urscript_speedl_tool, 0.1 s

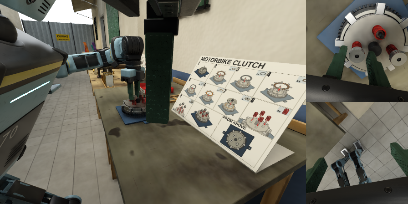R -4 54 60, 0 100 0, -14 0 -99, 110. L -82 209 610, -1 100 0, 47 0 88, 34. Base. Camera 307, 0 36 93, 100 -1 0

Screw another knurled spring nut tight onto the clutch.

speedl(in_tool([0.000, 0.000, 0.000, 0.00, 0.00, 0.00]), a=5) # right
rq_move(0) # right
speedl(in_tool([-0.001, -0.001, -0.005, 0.00, 0.00, 0.00]), a=5) # left
rq_move(175) # left
set_base([0.000, 0.000, 0.00])
